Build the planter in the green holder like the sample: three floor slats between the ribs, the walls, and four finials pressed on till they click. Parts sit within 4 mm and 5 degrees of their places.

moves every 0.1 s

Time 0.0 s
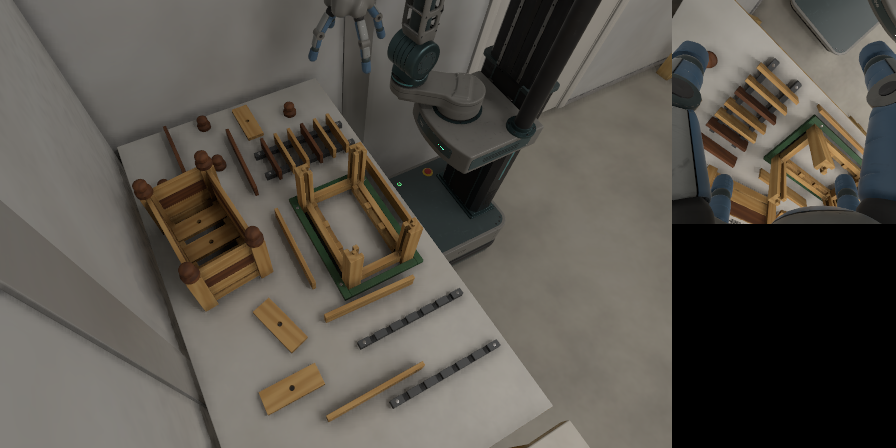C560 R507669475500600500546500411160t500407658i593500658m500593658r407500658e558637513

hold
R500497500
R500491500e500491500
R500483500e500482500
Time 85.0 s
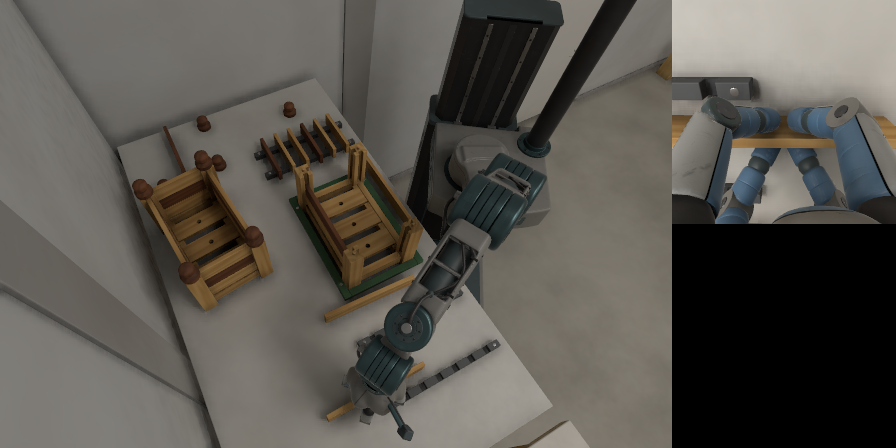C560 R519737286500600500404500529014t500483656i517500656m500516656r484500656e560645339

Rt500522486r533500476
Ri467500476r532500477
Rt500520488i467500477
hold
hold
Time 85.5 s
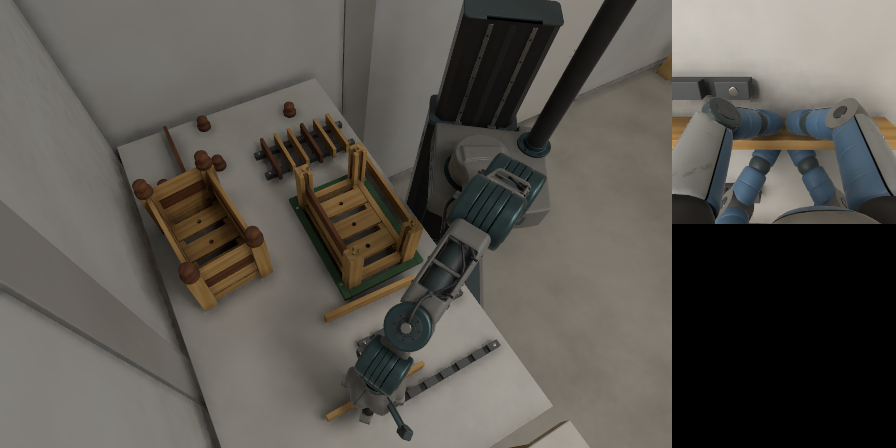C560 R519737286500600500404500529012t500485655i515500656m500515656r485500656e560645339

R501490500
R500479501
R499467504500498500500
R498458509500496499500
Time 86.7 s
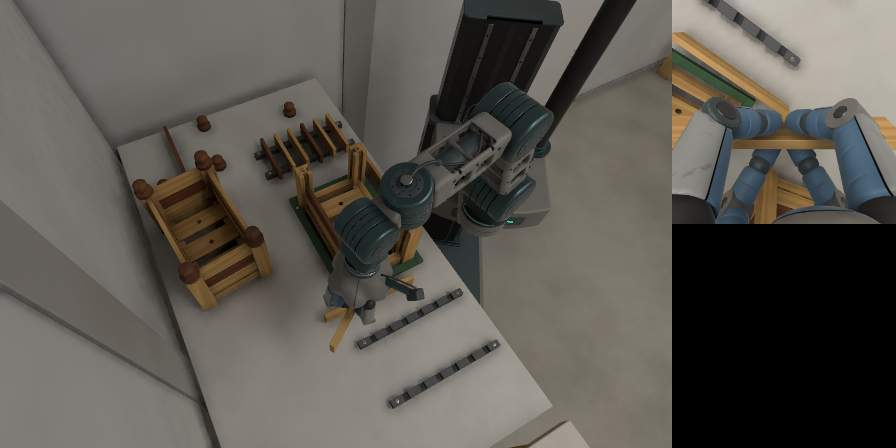C560 R510694325499600499407499463012t500484655i516500656m500515656r485500656e567624367

R486481561501470499500
R486484562501469499500
R485488562501469500500
R485491563501469500500e504497517
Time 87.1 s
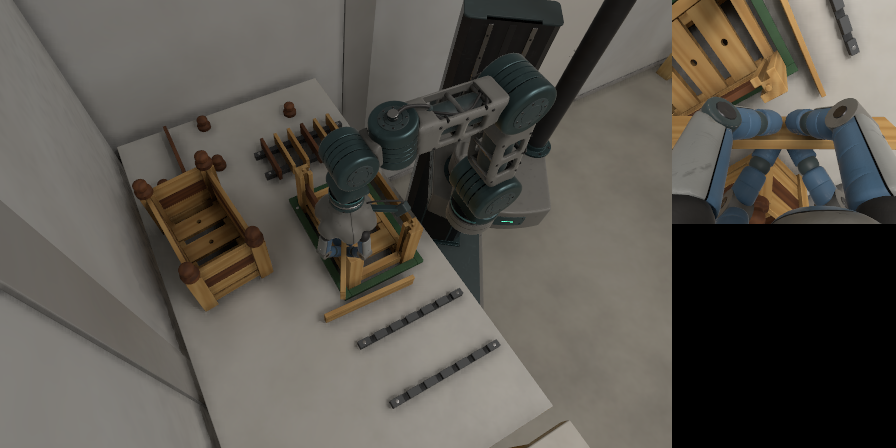C560 R503688350499600499432499427012t500484655i515500656m500515656r485500656e570620379

R485496563501469500500
R486502560501470500500
R488512549501475500500
R492519535502482500500
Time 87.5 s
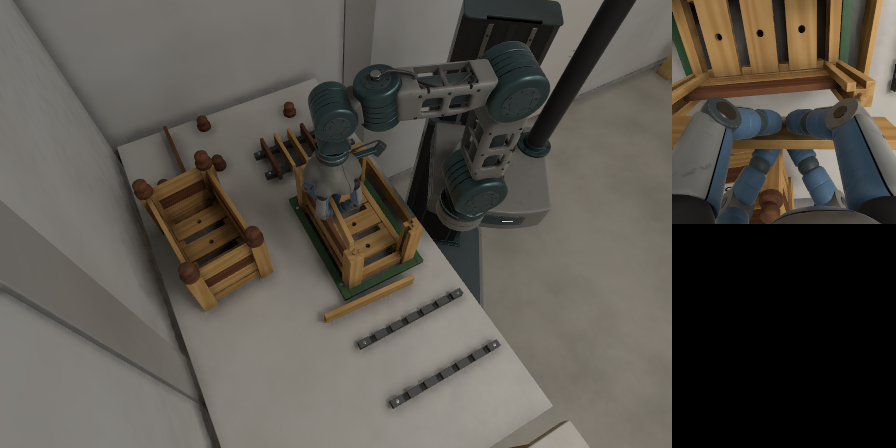C560 R498690373500600499466499406012t500484655i515500656m500515656r485500656e569620384

R496520518502491500500
R499518506
R499512501
hold
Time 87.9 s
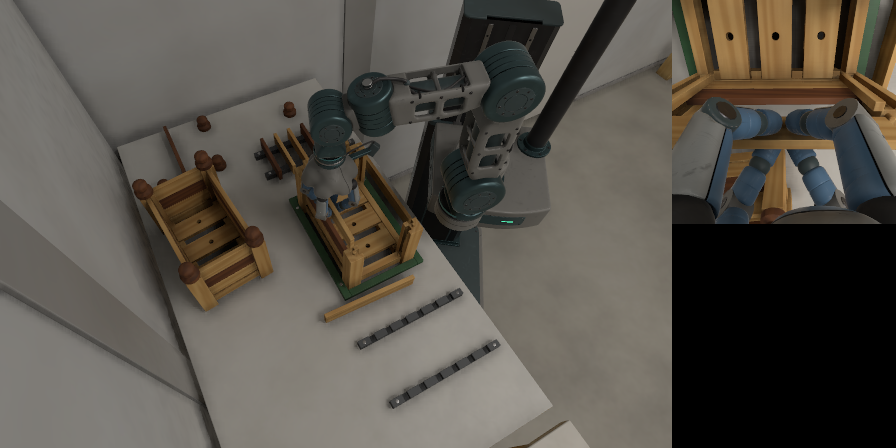C560 R497696376500600500470500405012t500484655i515500656m500515656r485500656e568620385

R500500500500500500500
Rt500519489i467499477m501468476r533499477
hold
R500502500
R500507499
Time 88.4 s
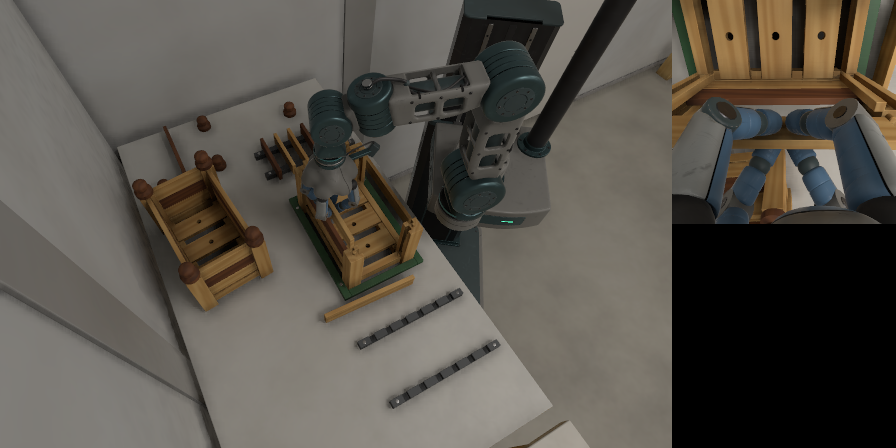C560 R497697376500600500470500405012t500484655i516500656m500515656r485500656e568620385

R500509499500499500500
R500509500
R500506500
R500503500
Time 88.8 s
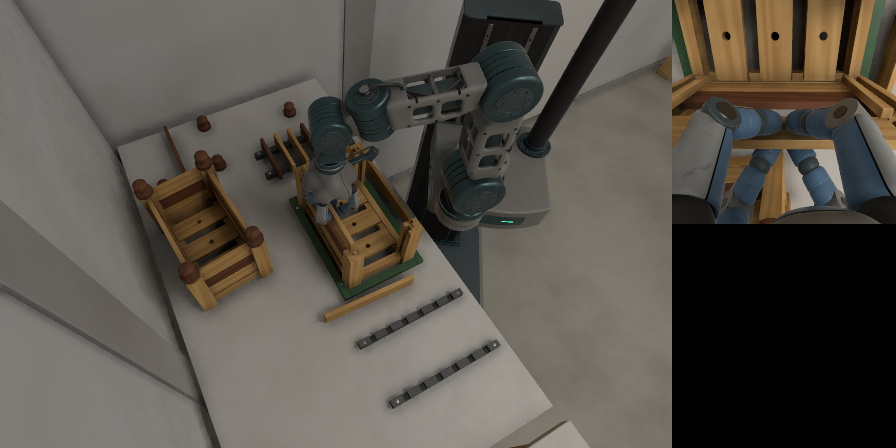C560 R497700376500600500471500404012t500484655i516500656m500515656r485500656e567620385

hold
hold
R500510500
R500520500i467499476m501468476r533499476
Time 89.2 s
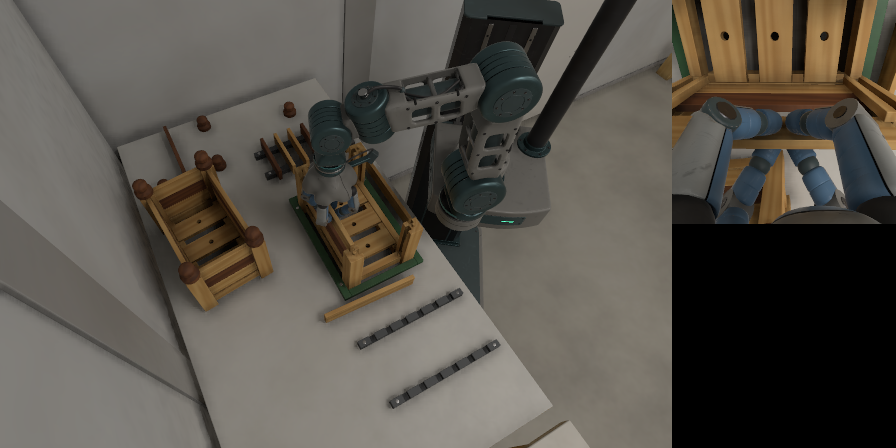C560 R497703376500600500471500404012t500484655i516500656m500515656r485500656e567620385

R500521500i467499476m501468476r533499476
R501516500t500515492i474499483m501474483r526499483
R501509500t500505497i491500495m500491495r509500495
R500503500t500499500i501500500m500501500r499500500
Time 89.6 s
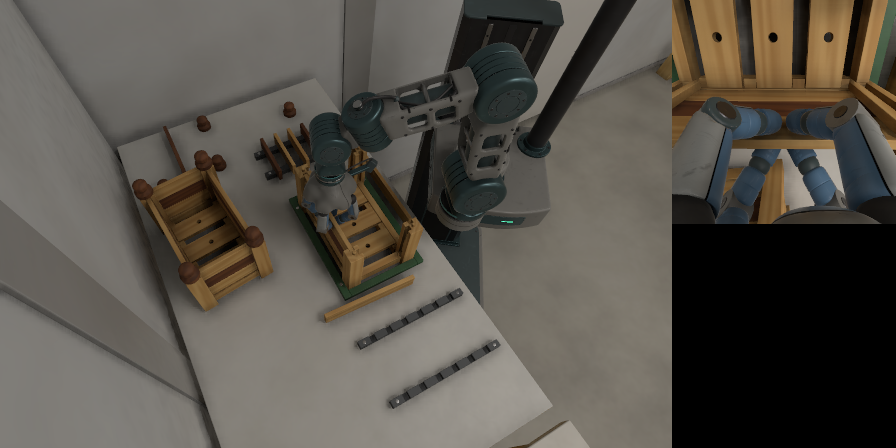C560 R497709376500600500471500404013t500484655i516500656m500516656r484500656e565620384

Rt500497500i503500500m500503500r497500500
Rt500495500i505500500m500505500r495500500
Rt500491501i509500500m500509500r491500500
Rt500489502i510500501m500510501r489500501
Rt500494502i507500501m500507501r493500501
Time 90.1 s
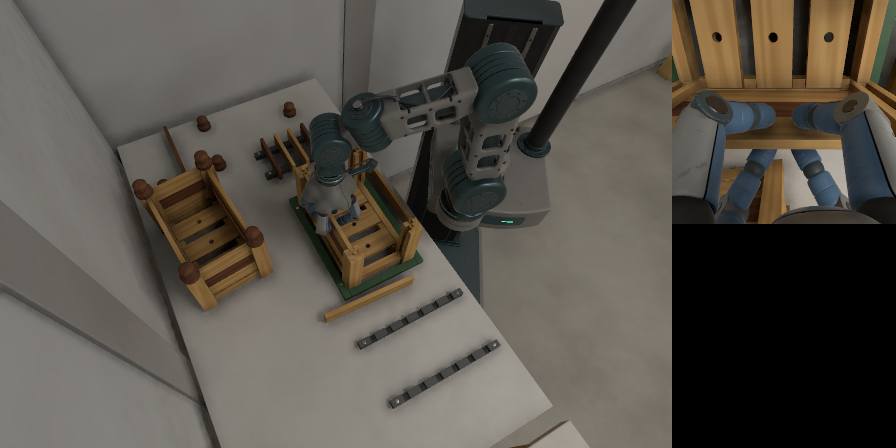C560 R497709376500600500471500404028t500476656i523500656m500523656r477500656e565620384

Rt500499501i503500501m500503501r497500501
hold
Rt500501500r501500500
Ri499500500m500499500
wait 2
R500491500
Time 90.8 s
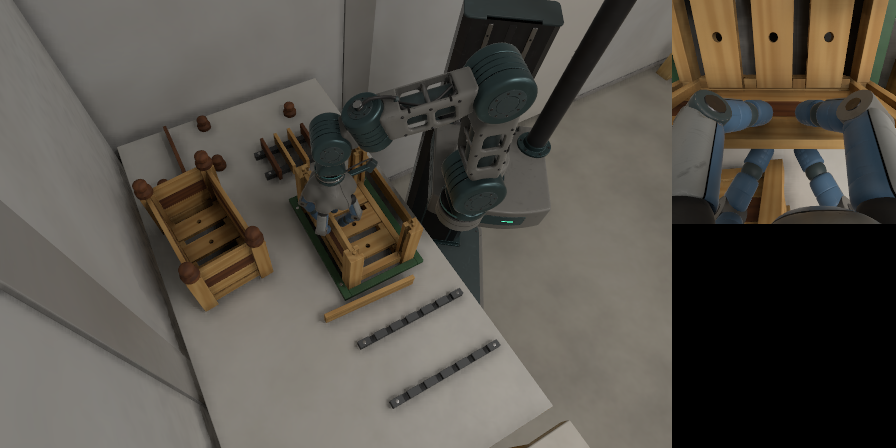C560 R497709376500600500471500404036t500473657i527500657m500527657r473500657e565620384

R500480502500501500500t500504500i496500500m500496500r504500500
R501473511500505500500t500506498i491500497m500491497r509500497
R502472522500511500500t500503500i497500500m500497500r503500500
R502477540500520500500t500506497i490500496m500490496r510500496
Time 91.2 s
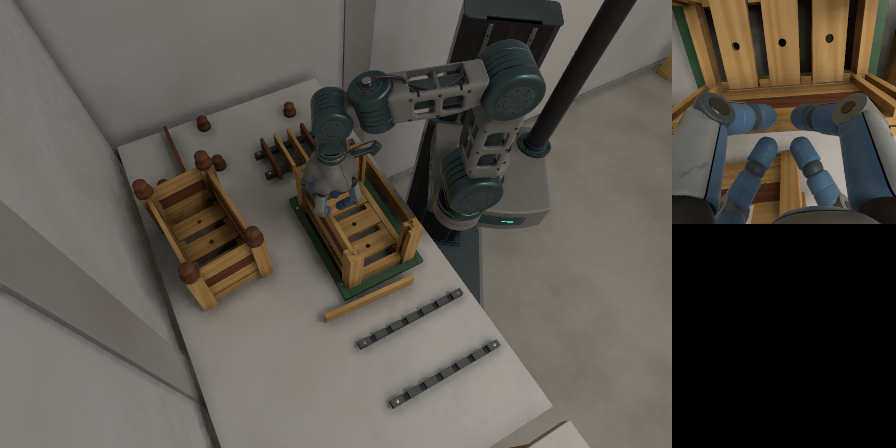C560 R497698382499600500460500408026t500477657i522500656m500522656r478500656e568620386

R503484555500527499500t500498501i502500501m500502501r498500501
R503492562500531499500t500504498i493500497m500493497r507500497
R504499563500532500500t500497502i505500502m500505502r496500502
R504504564500532500500i504500502m500504502
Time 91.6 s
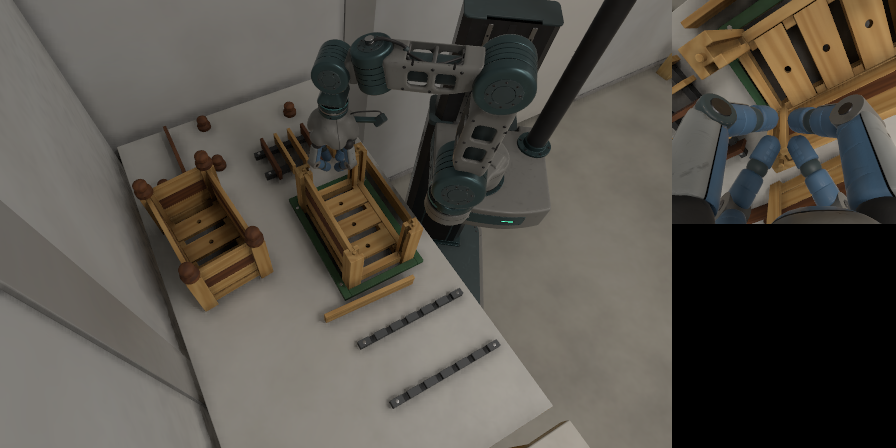C560 R498695405499600500428500431020t500479656i518500655m500518655r482500655e568619389

R504507564501531499500
R504511563501531499500r497500501
R504514562501531500500
R504517561501530500500
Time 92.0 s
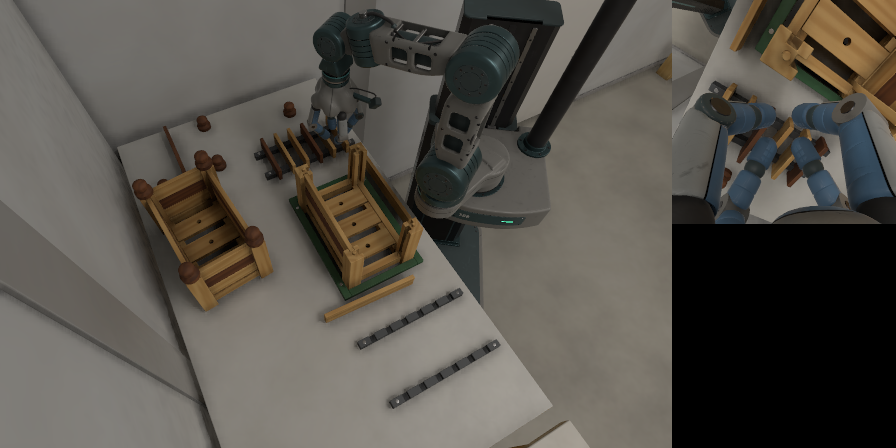C560 R500700435500600500403500476028t500477657i523500657m500523657r477500657e560619395

R504520560501530500500
R503525558501529500500
R503530555501527500500
R503536547501523500500
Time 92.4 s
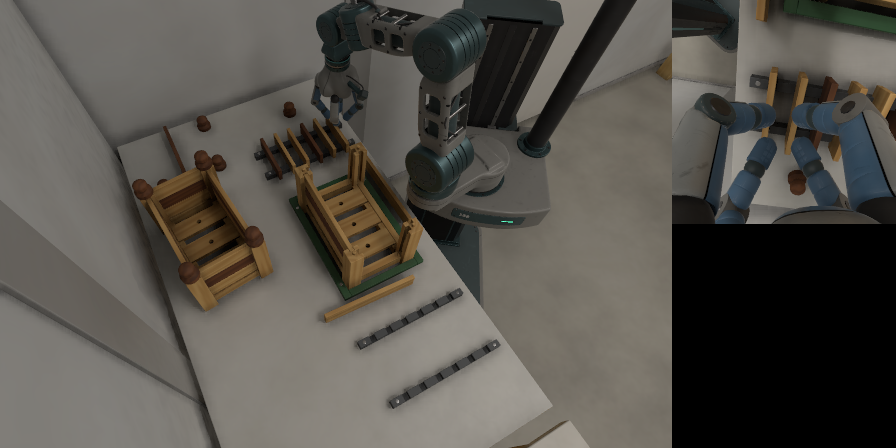C560 R501709457501600500401501513028t500476657i523500657m500523657r477500657e548621408

R502540536501518500500
R501535519501510501500
R500526506
R500514500
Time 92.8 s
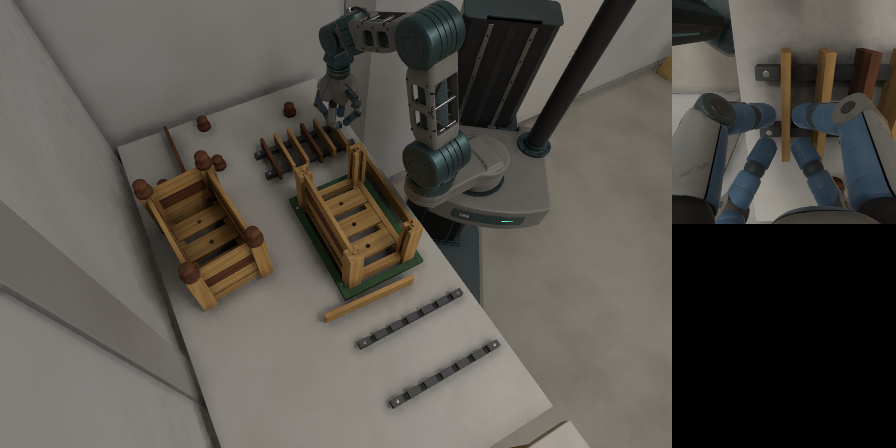C560 R501724467500600500404500530028t500476657i523500657m500523657r477500657e541623419

R500505499500500500500
hold
hold
R498507500
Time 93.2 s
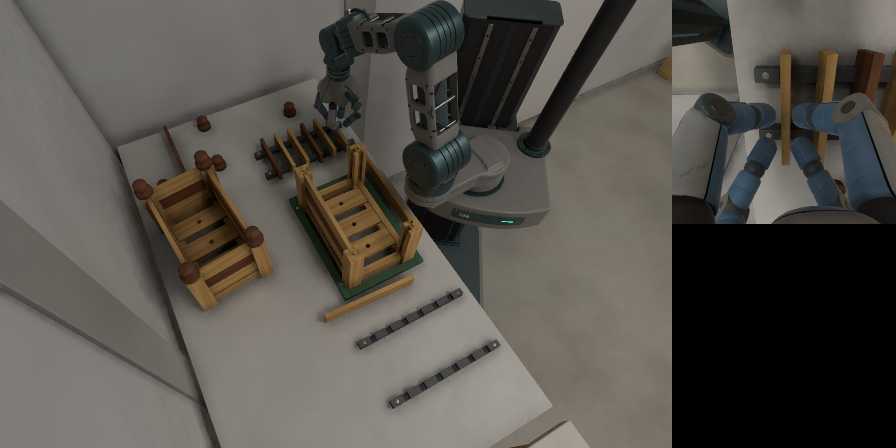C560 R501725467500600500405500530028t500476657i523500657m500523657r477500657e541623419

R498514501
R499517501
R500517500
R501516499
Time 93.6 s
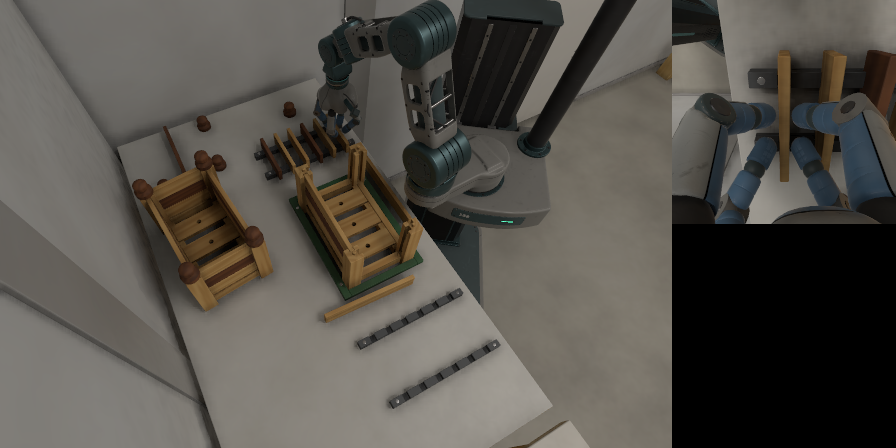C560 R501733467501600500404501530028t500476658i523500657m500523657r477500657e538625422

R500514500
R500508500
hold
hold
